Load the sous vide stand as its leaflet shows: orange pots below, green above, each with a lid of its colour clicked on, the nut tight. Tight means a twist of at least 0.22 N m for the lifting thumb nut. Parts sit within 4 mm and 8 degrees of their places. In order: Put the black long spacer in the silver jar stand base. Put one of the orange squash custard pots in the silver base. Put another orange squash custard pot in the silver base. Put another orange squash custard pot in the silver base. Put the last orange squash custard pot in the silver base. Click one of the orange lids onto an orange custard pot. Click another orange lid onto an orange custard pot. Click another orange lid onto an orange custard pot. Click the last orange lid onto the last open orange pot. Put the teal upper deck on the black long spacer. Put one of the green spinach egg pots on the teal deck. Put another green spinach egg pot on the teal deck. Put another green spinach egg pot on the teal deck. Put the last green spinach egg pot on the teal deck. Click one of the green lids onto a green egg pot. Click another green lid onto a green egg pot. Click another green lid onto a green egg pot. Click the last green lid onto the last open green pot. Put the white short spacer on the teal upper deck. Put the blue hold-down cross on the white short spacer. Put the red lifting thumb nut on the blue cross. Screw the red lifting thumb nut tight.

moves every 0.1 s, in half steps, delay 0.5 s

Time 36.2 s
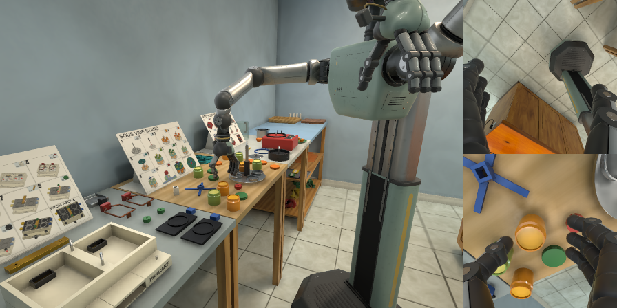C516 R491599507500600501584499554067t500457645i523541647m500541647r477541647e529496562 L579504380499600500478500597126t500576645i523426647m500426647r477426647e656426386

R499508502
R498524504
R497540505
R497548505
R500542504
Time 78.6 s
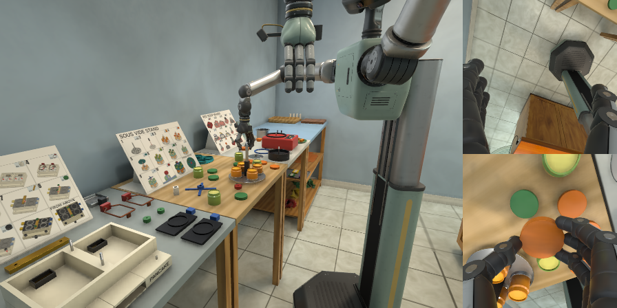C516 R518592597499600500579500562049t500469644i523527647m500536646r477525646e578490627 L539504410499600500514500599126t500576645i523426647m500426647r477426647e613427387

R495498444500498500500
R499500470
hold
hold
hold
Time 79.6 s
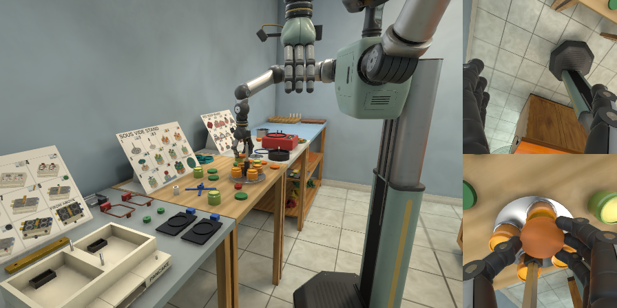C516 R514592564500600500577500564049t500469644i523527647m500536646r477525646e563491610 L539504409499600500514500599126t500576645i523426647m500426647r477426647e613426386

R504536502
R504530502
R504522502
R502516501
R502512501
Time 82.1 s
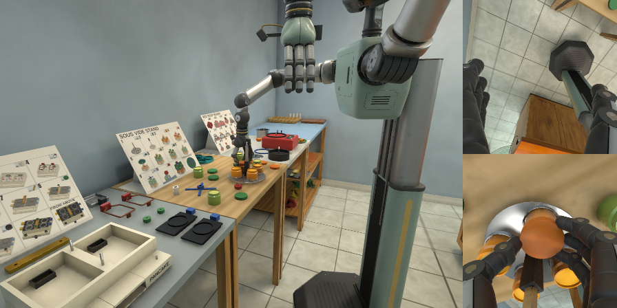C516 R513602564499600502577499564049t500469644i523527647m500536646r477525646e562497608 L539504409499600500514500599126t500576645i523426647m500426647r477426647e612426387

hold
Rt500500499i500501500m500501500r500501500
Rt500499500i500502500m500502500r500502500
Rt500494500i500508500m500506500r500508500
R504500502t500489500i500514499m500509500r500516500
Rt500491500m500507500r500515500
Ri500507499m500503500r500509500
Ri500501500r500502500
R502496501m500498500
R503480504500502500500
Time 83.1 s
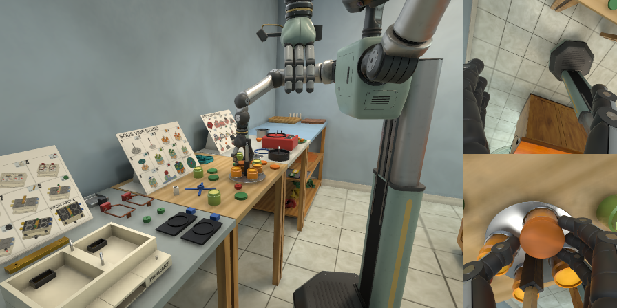C516 R514602564499600502577500564059t500464644i523533647m500541646r477531646e562497608 L539504409499600500514500599126t500576645i523426647m500426647r477426647e613426387

R508460511500506500500m500497500
R537466523499530502500m500497500
R575486538497560501500
R597502547498576499500
R603508550498578499500
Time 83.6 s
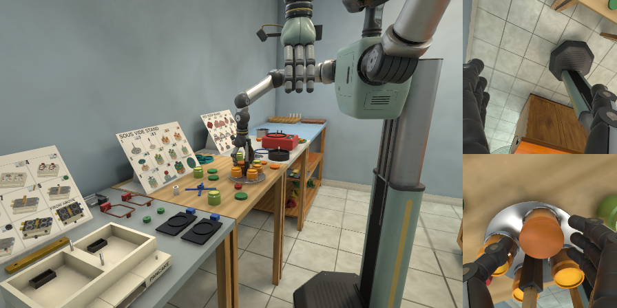C516 R514602564499600502577499564071t500457644i523542646m500545646r477542646e562496608 L539504409499600500514500599126t500576645i523426647m500426647r477426647e613426387

R604510546498582499500
R601512544498580499500e570510556
R599512544498578499500
R595512542498576499500
R583510535498564499500
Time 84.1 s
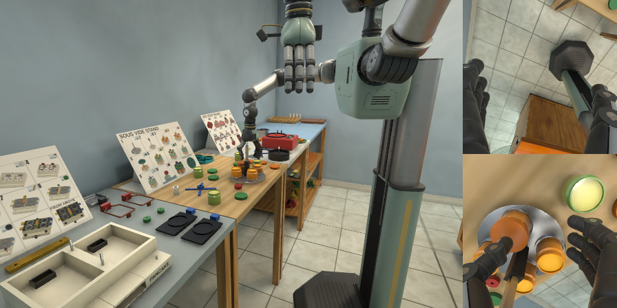C516 R530597573499600501597501523068t500457644i523541646m500542646r477542646e576497625 L539504409499600500514500599126t500576645i523426647m500426647r477426647e613426386

R561506526498546499500
R533504515500526500500
R512502504
hold
hold
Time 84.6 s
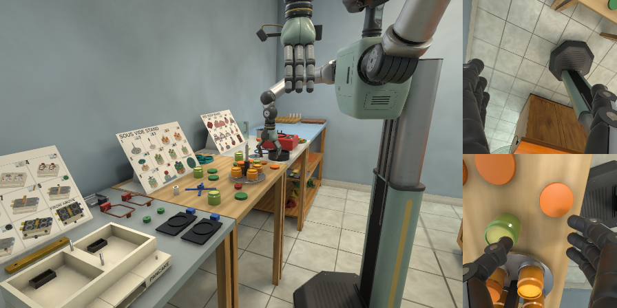C516 R557600585500600500588501452068t500457644i523541646m500542646r477542646e598500640 L539504409499600500514500599126t500576645i523426647m500426647r477426647e612426387

R500518500
R498540499
R498556499498500499500
R497560501e484524487
R500548500e485514490
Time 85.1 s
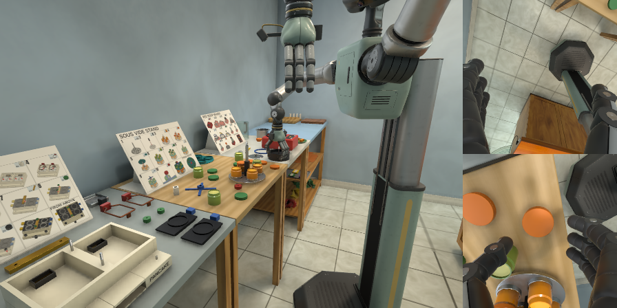C516 R562601587499600500578501438068t500457644i523541646m500542646r477542646e601500641 L539504409499600500514500599126t500576645i523426647m500426647r477426647e612426387

R500530500e492512494
R503512499
hold
Rt500500501
Ri500501501
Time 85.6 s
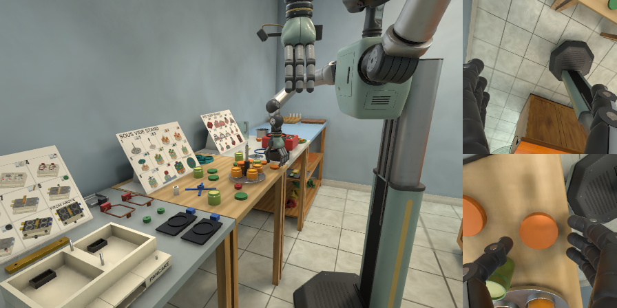C516 R562612587500600500579500438068t500457644i523541646m500542646r477542646e599505639 L539504410499600500514500599126t500576645i523426647m500426647r477426647e612426387

Rt500502501i500498501m500498501r500498501
R502502501t500505500i500495500m500495500r500495500
hold
Rt500505500i500495500m500495500r500495500
Rt500505500i500495500m500495500r500495500
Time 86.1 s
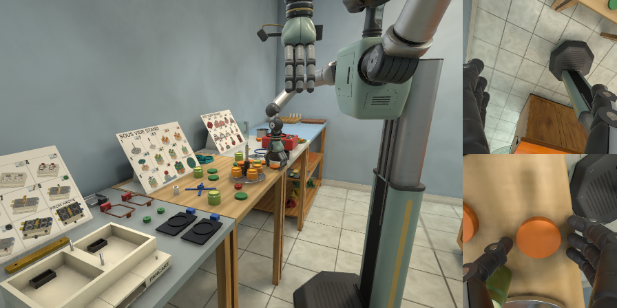C516 R562616587500600500578499438067t500456645i523541646m500541646r477542646e598506639 L539504409499600500514500599126t500576645i523426647m500426647r477426647e612426387

Rt500505500m500495500r500495500
R502504501502500501500t500505500i500495500m500495500r500495500
Rt500505500m500495500r500495500
Rt500505500i500495500r500495500
R501504503t500501500i500495500m500499500
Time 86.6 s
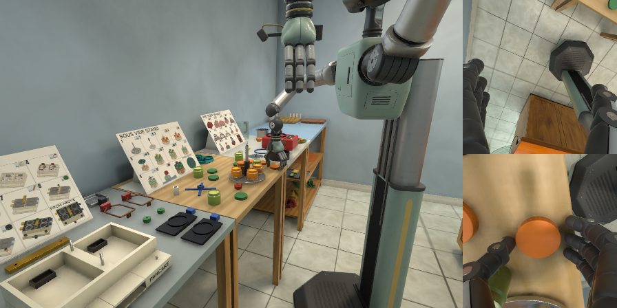C516 R562616587501600500579499438059t500461645i523538646m500537646r477537646e598506639 L539504409499600500514500599126t500576645i523426647m500426647r477426647e612426387

Rm500500501r500495500
Ri500496500r500495500
Ri500496500
Ri500496500r500495500
Ri500496500r500495500
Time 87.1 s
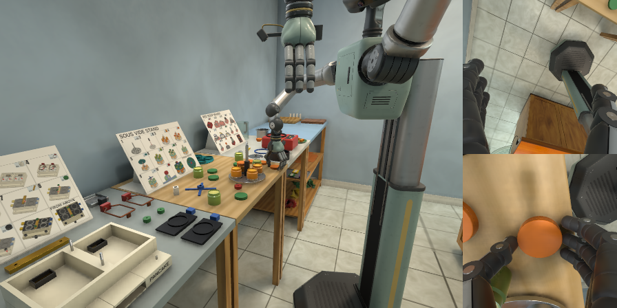C516 R562616587500600500579500438053t500464645i523533646m500535646r477532646e598506639 L539504409499600500514500599126t500576645i523426647m500426647r477426647e612426387

Ri500496500r500495500
Ri500496500r500495500
Ri500501500r500495500
Rt500507499i500498500m500497500r500498500
Rt500519496i500492499m500491499r500493498
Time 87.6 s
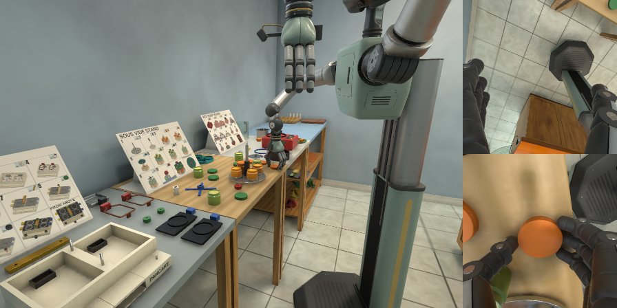C516 R562616587501600500579499438054t500464645i523528646m500535647r477526646e598506639 L539504409499600500514500599126t500576645i523426647m500426647r477426647e612426387

Rt500530490i500486496m500485497r500487496
Rt500531489i500483495m500482496r500484495
Rt500530489i500481495m500480496r500483494
hold
R501498503
R501478503
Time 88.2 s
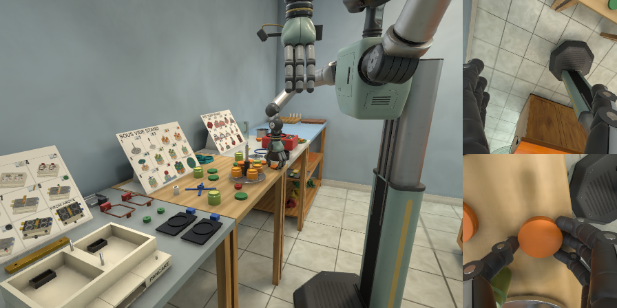C516 R562616587501600500579499438050t500467645i523527646m500535647r477524647e598506639 L539504409499600500514500599126t500576645i523426647m500426647r477426647e612426387

R497452496
R480428474499506502500
R458422450500510500500
R434434426501514498500e409472449
R419452412501516498500e393466432
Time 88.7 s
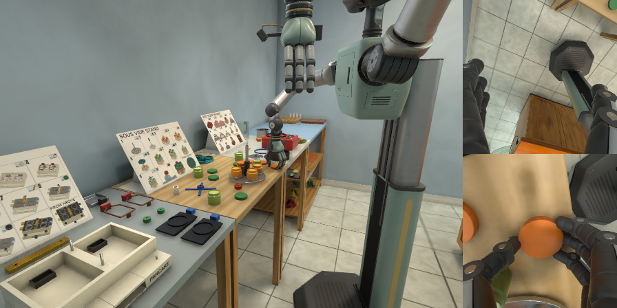C516 R561614587501600500579500438049t500468644i523527646m500534646r477523646e598506639 L539504409500600500514500599126t500576645i523426647m500426647r477426647e612426387

R416462406500518500500e393460419
R423470414500518500500e409462418
R437474430500514500500
R459480452500508500500e458482450
R482490478499504502500e480486474
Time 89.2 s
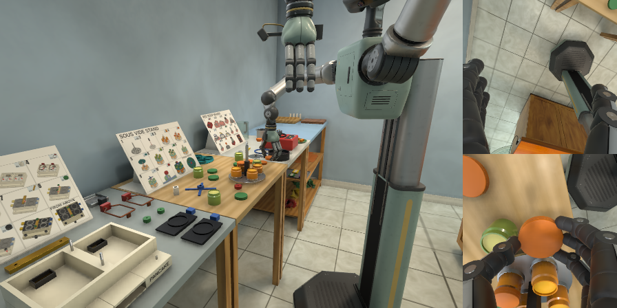C516 R548597572500600500572500431049t500468644i523527646m500534646r477523646e582498630 L539504410499600500514500599126t500576645i523426647m500426647r477426647e612426387

hold
hold
R501498503
hold
hold
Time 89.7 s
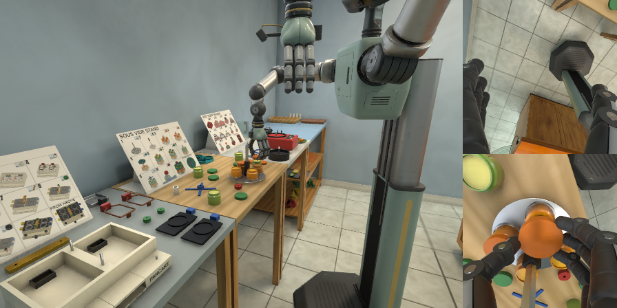C516 R533592556500600501564500423049t500468644i523527646m500534646r477523646e566491614 L539504409499600500514500599126t500576645i523426647m500426647r477426647e613426387

R502512501498500499500
R504526502
R504536502
R502536501
R502530501
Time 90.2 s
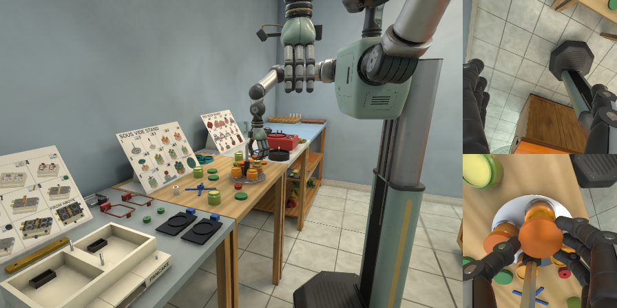C516 R532592556500600500564500423049t500468644i523527646m500534646r477523646e566491614 L539504409499600500514500599126t500576645i523426647m500426647r477426647e612426387

R504520502
R504516502500500500500
R502514501
R502514501
R502518501
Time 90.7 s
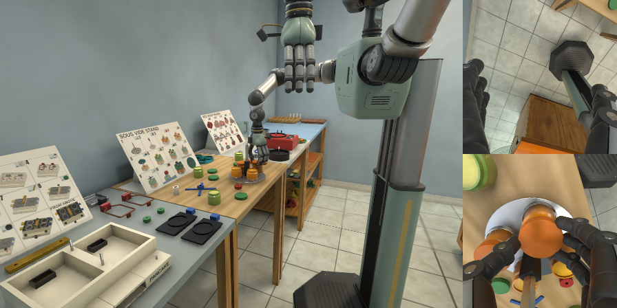C516 R532600556501600500564499423049t500468644i523527646m500534646r477523646e566496613 L539504409499600500514500599126t500576645i523426647m500426647r477426647e612426387

R502522501
R502524501t500530489i500483495m500482496
R502522501
hold
R502510501
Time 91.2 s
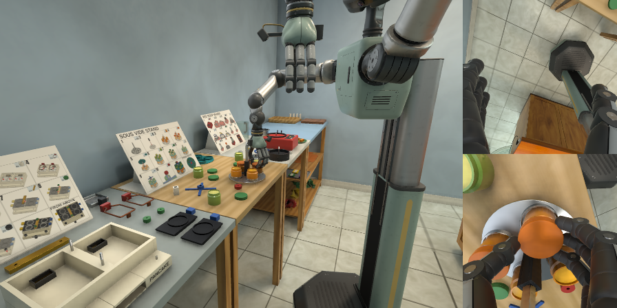C516 R533603556501600500564499423049t500468644i523527646m500534646r477522646e565498613 L539504409499600500514500599126t500576645i523426647m500426647r477426647e612426387

R502500501
R502498501
hold
hold
hold
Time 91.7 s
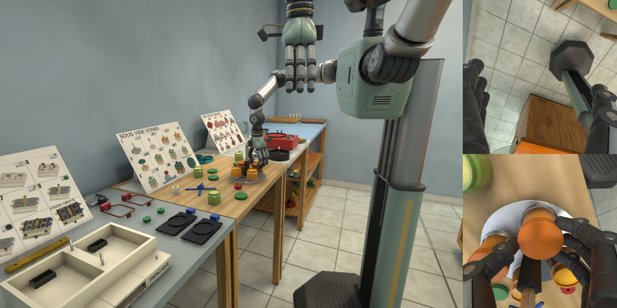C516 R533603556501600500564499423049t500467644i523526646m500534646r477522645e565498612 L539504409499600500514500599126t500576645i523426647m500426647r477426647e612426387

Rt500523493i500487497m500486498r500489497
Rt500508498i500496499m500495499r500496499
Rt500499500i500501500m500501500r500501500
hold
Ri500501500m500501500
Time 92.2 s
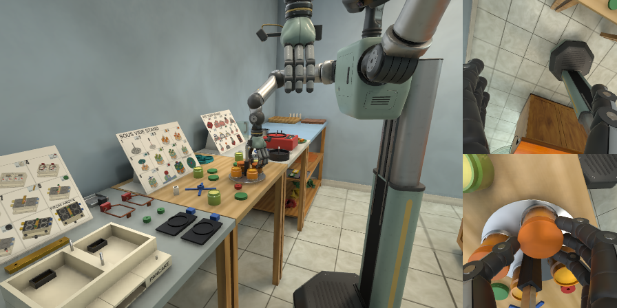C516 R532603556501600500564499423049t500467644i523526646m500534646r477522645e565498613 L539504409499600500513500599126t500576645i523426647m500426647r477426647e612426387

Rt500499500i500501500m500501500r500501500
Rt500498500i500503500m500503500r500503500
Rt500493500i500510500m500507500r500510500
R504500502t500489500i500515500m500509500r500519500
Rt500492501i500512501m500506501r500516501
Rt500496501i500506501m500502501r500509501
Rt500500501i500501500m500499500
R502496501m500498500
R504476506500502500500t500501500m500498500
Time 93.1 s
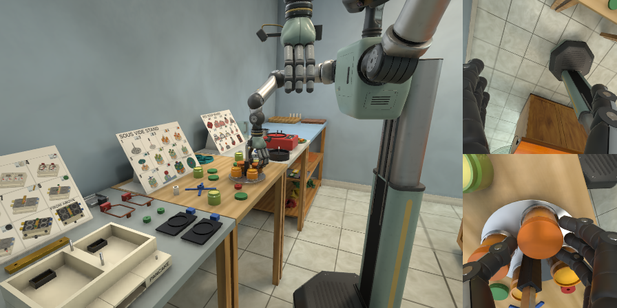C516 R532603556501600500564499423064t500460644i523536646m500541646r477532646e565498613 L539504409499600500514500599126t500576645i523426647m500426647r477426647e612426387

R507456517502506501500
R504464558502520501500e531476540
R501486599500538500500e551488559
R498502623500548500500e561496565
R496510628500550500500e562502559
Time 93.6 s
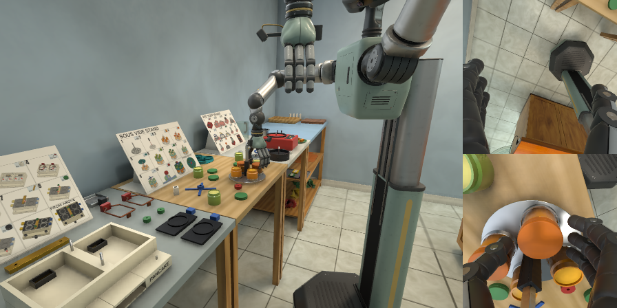C516 R533601557501600500563499423069t500456645i523542646m500543647r477542647e566497613 L539504409499600500514500599126t500576645i523426647m500426647r477426647e613426387

R495510625500550500500e557502547
R495510625500550500500e553502541 Le494494499
R497512622500548500500e550504534
R498514614500546500500e538510526
R496504592501538503500e525502517
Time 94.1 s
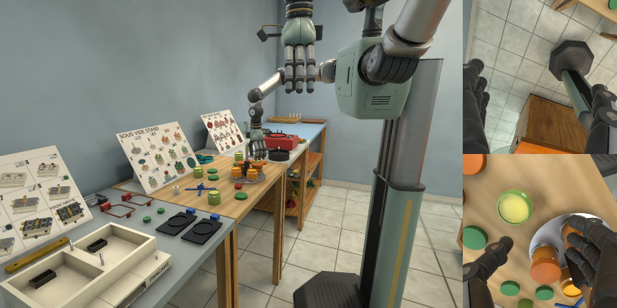C516 R532598582500600500534500406067t500457645i523542646m500542647r477542647e579494628 L539504409499600500513500599126t500576645i523426647m500426647r477426647e613427387

R500504565502526501500
R500502531500512500500
R502500510500504500500
R501498498
hold
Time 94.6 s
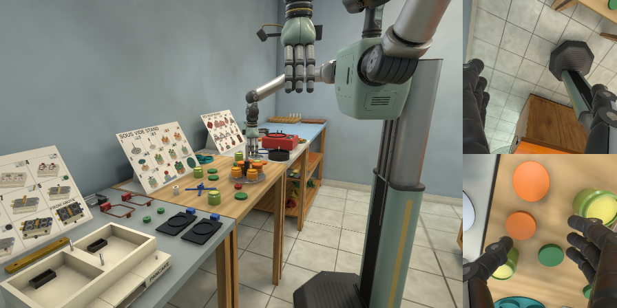C516 R531601612500600500491500400067t500457645i523542646m500542647r477541647e591495637 L539504410499600500513500599126t500576645i523426647m500426647r477426647e613426387

hold
hold
R498518499
R495540497
R496558498
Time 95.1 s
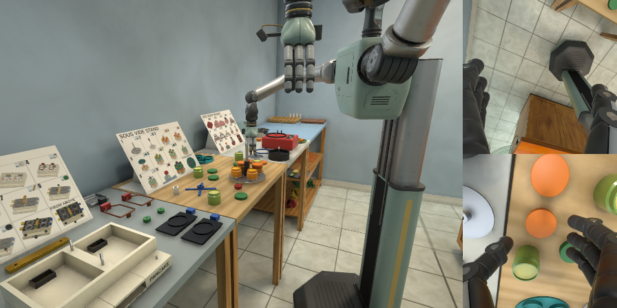C516 R530601616500600500485500401067t500457645i523542646m500542647r477541647e592495637 L539504409499600500514500599126t500576645i523426647m500426647r477426647e612426387

R496562498
R498548499
R500530500
R502512501
R504504500
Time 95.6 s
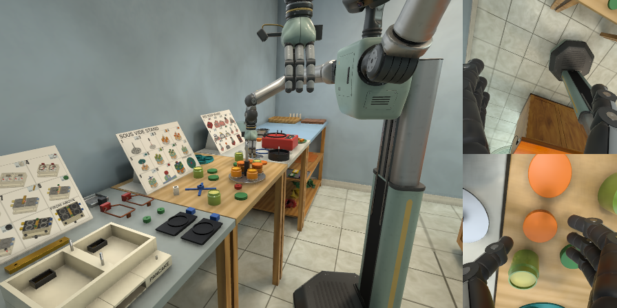C516 R529609616501600500486500401067t500457645i523542646m500542647r477541647e589499635 L539504410499600500514500599126t500576645i523426647m500426647r477426647e612426387

hold
hold
Rt500502500i500498500m500498500r500498500
Rt500505500i500495500m500495500r500495500
hold
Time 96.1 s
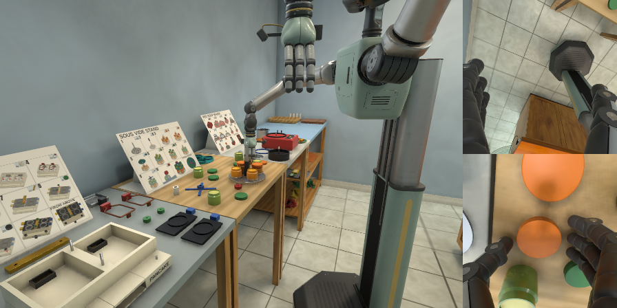C516 R529616616500600500486500401067t500457645i523542646m500542647r477541647e588503633 L539504409499600500514500599126t500576645i523426647m500426647r477426647e613426387

Ri500495500r500495500
Rt500505500i500495500m500495500r500495500
Rt500505500i500495500m500495500r500495500
Rt500505500i500495500m500495500r500495500
Rt500505500i500495500m500495500r500495500
Rt500505500i500495500m500495500r500495500
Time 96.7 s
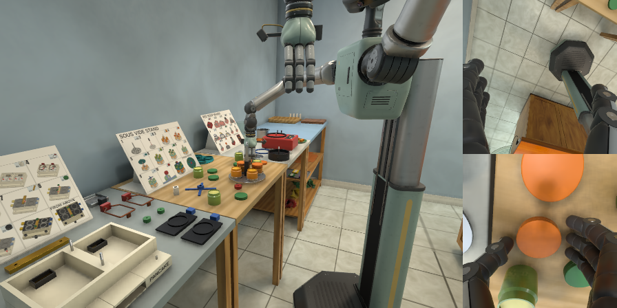C516 R529616616500600500486500401064t500458645i523539646m500540647r477539647e588503633 L539504409499600500514500599126t500576645i523426647m500426647r477426647e612426387

Rt500505500i500495500m500495500r500495500
Rt500505500i500495500m500495500r500495500
Rt500501500i500495500m500499500r500495500
Ri500495500r500495500
Ri500495500r500494500
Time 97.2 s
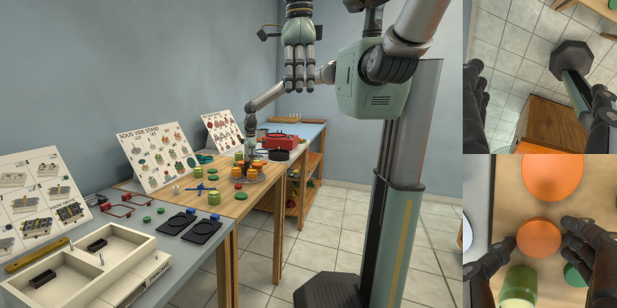C516 R529616616500600500486500401055t500462645i523532646m500534647r477533647e588503633 L539504409499600500514500599126t500576645i523426647m500426647r477426647e612426387

Ri500495500
Rr500494500
Ri500501500r500494500
Ri500501500r500495500
Rr500494500
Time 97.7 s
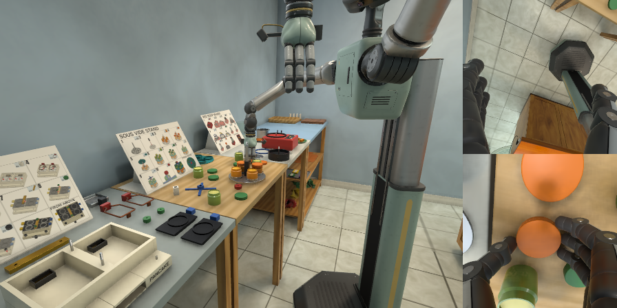C516 R529616616500600500486500401053t500462645i523526646m500533647r477528647e588503633 L539504409499600500514500599126t500576645i523426647m500426647r477426647e612426387

Rt500506499i500497499m500497499r500497499
Rt500518496i500491498m500491498r500491497
Rt500529492i500485496m500485497r500486495
Rt500532490i500484496m500484497r500484495
Rt500532490i500483495m500483496r500484495
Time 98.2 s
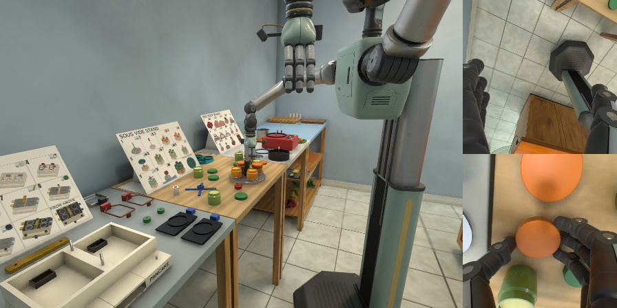C516 R529616616500600500486500401054t500462645i523526647m500533647r477523647e588503633 L539504409499600500514500599126t500576645i523426647m500426647r477426647e612426387

R504500500t500531490
R504480500r500484495
R504454500
R505418494502502501500
R513400480500506500500e517454515
R532414447500514500500e516462513
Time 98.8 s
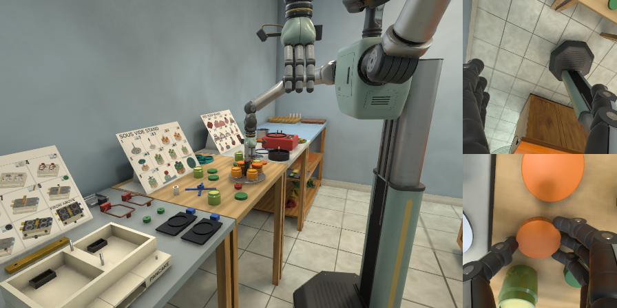C516 R529616616500600500486500401049t500465644i523524646m500532646r477521646e588503633 L539504409499600500514500599126t500576645i523426647m500426647r477426647e612426387

R552446416500520500500e512482508
R557472401500524500500e502496501
R561486394498528499500e488502494
R562496390499528497500
R560498391499528497500
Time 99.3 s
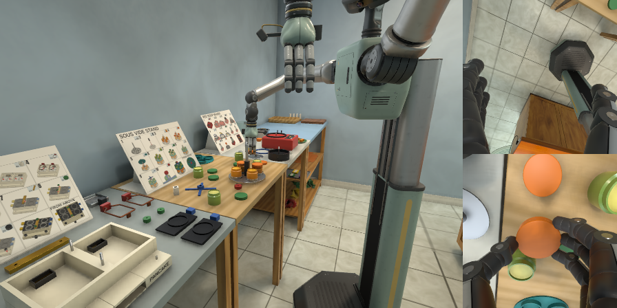C516 R532597611500600500480500402049t500465644i523524646m500532646r477521646e593494638 L539504410499600500514500599126t500576645i523426647m500426647r477426647e613426387

R550498389498528499500e445500463
R534498385498530499500e426492447
R506496382498530499500e409480427
R477496385498530499500e408484413
R446496399498528499500e418494409
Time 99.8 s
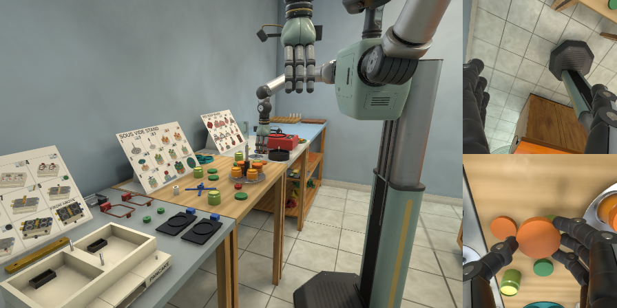C516 R548593582500600501457501410049t500465644i523524646m500532646r477521646e589494635 L539504410500600500513500599126t500576645i523426647m500426647r477426647e613426387

R424496412498526499500
R412496431500522500500
R410496443500518500500
R425496457497512501500
R448498474499508502500
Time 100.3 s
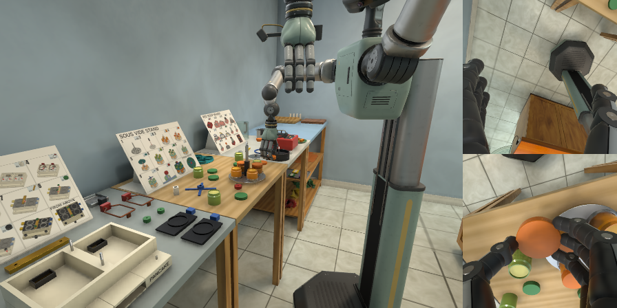C516 R546593552500600500434500425049t500465644i523524646m500532646r477521646e567491615 L539504409499600500514500599126t500576645i523426647m500426647r477426647e612426387

R477498488
R495498497499502502500
hold
hold
hold
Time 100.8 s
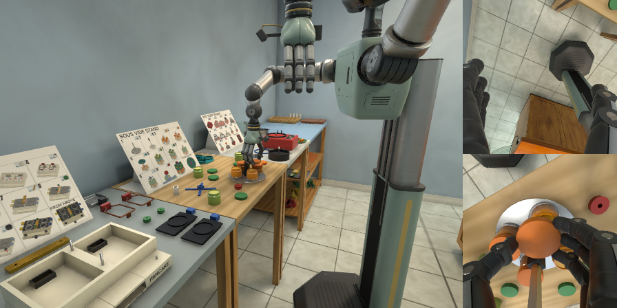C516 R524592537501600501423501436049t500465644i523524646m500532646r477521646e556493597 L539504409499600500514500599126t500576645i523426647m500426647r477426647e613426387

hold
R504500502
R503500504
hold
hold
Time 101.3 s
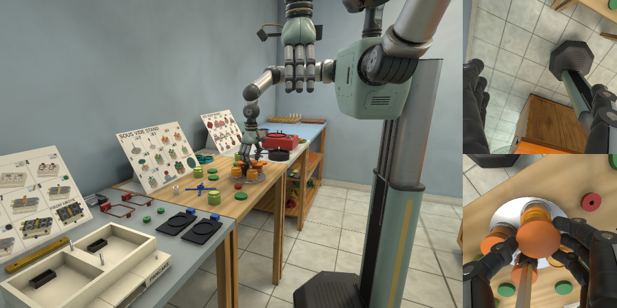C516 R523592537500600500423500437049t500465644i523524646m500532646r477521646e556493596 L539504409499600500514500599126t500576645i523426647m500426647r477426647e613426387

hold
hold
R505520503
R509540505
R507542504
R504532502e496516489
